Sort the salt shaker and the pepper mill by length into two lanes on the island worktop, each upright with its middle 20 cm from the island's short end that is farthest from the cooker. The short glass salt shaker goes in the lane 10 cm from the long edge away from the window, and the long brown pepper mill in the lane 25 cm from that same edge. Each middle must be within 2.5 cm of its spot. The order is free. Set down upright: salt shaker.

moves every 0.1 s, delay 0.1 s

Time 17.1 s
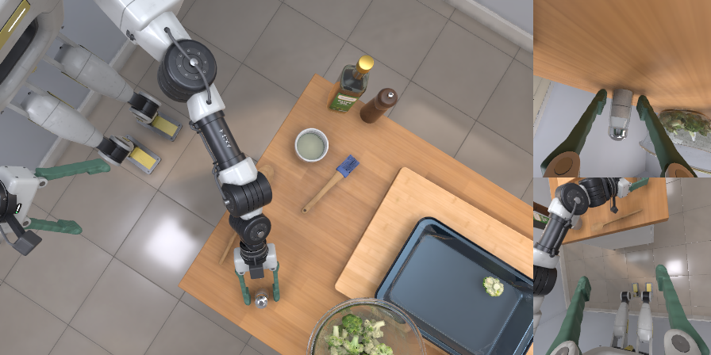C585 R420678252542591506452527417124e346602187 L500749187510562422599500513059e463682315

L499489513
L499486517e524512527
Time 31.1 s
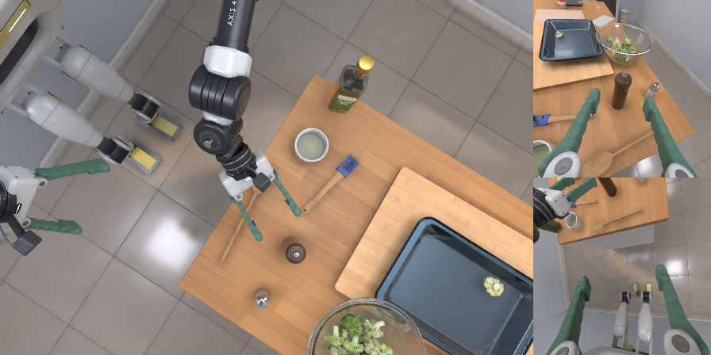C585 R420678252542591506452527417124e346603187 L509705238544557430415500447084e498644362

L498495503
hold
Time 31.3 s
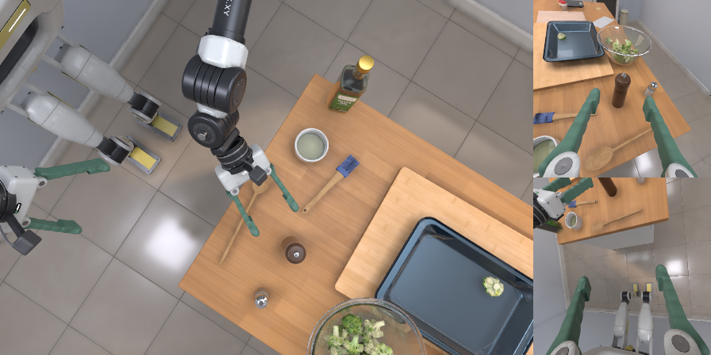C585 R419678252542591506452527417124e346603187 L508703240543557430415500447084e499641364

hold
hold
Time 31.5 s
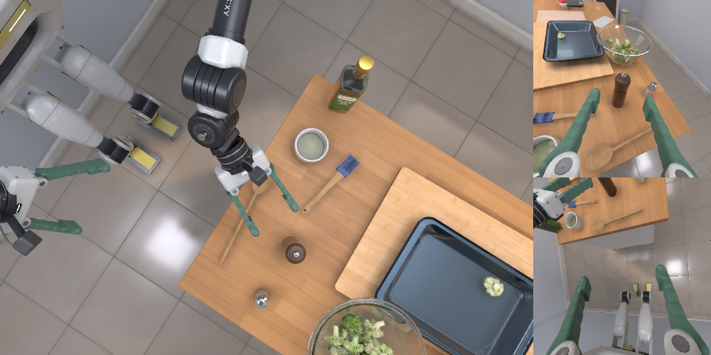C585 R420678252542591506452527417124e347603187 L508703240543557430415500447084e498641364

hold
hold
hold
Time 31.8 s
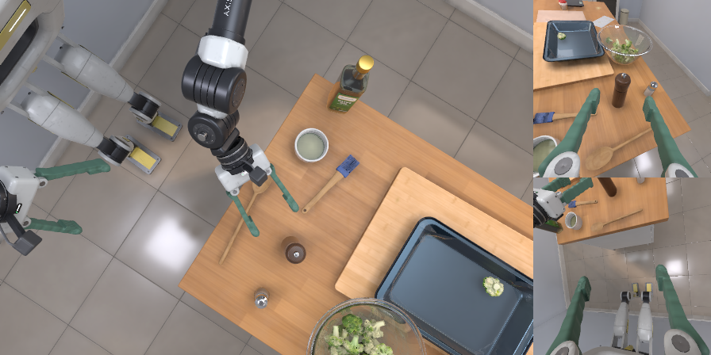C585 R420678252542591506452527417124e347603187 L508702240543557430415500447084e498641364

hold
hold
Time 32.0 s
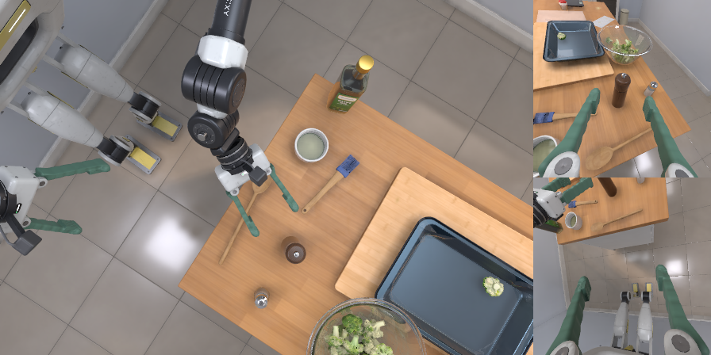C585 R420678252542591506452527417124e346603187 L508702240543557430415500447084e498641364

hold
hold
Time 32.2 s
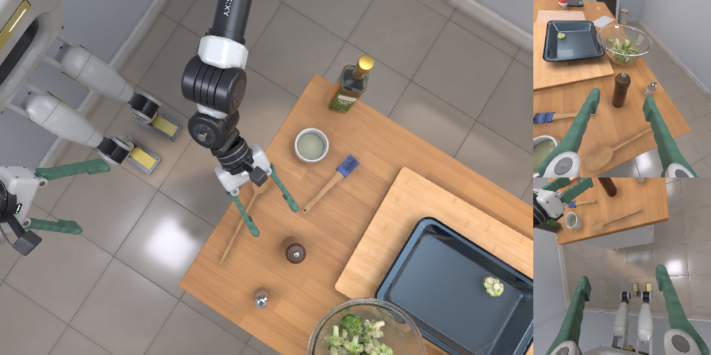C585 R420678252542591506452527417124e346603187 L508702240543557430415500447084e498641364

hold
hold
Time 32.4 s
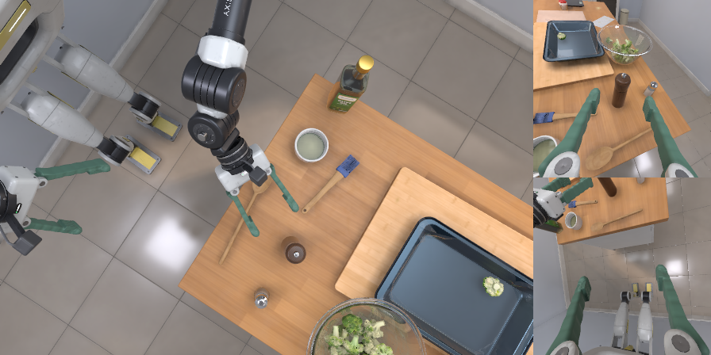C585 R420678252542591506452527417124e346603187 L508702240543557430415500447084e498641364

done
